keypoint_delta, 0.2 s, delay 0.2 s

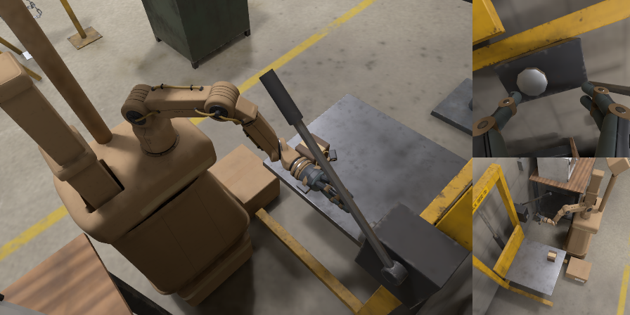R 173 708 360, 65 0 -76, -20 -96 -17, 74, tips 0 -45 122, 10 43 123, -10 43 123. Camera 1619, -10 80 59, 99 12 0

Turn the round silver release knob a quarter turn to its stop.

R500537500501504500500495498t500500500i500500500m500500500
